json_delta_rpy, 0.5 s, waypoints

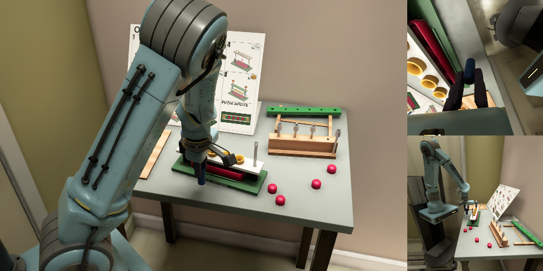R 407 86 77, 0 0 -100, -91 -40 0, 19. Base. Camera -27 -457 736, 50 60 -62, 75 -66 -3

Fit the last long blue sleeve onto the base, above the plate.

{"arm": {"position": {"x": 94.5, "y": -57.6, "z": 124.8}, "rotation": {"roll": 0.0, "pitch": 0.1, "yaw": 0.0}, "grip": 0.22}, "base": {"forward": 0.0, "left": -0.1, "turn_left": 0.0}}
